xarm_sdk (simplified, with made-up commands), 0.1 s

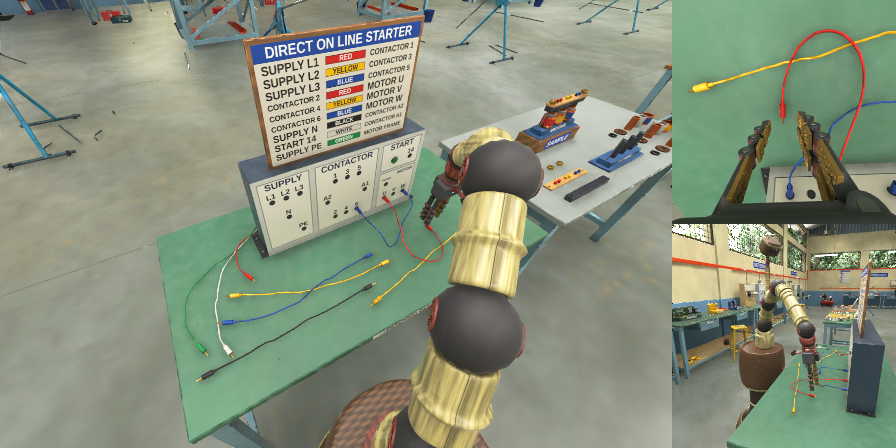R 572 -483 72, 15 1 -99, -6 100 0, 43. Base. Head -25 46. Camera 50 151 803, 62 -30 -72, -43 -90 0
arm.set_servo_cartesian([572.5, -483.4, 71.6, -180.0, 8.9, -176.5])
arm.set_gripper_position(275)
base.move(0.0, 0.0, 0.0)
head.move(-25.4, 46.0)

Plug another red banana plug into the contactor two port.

arm.set_servo_cartesian([557.3, -485.7, 43.6, -180.7, 8.6, -178.2])
arm.set_gripper_position(133)
base.move(0.1, -0.1, 0.0)
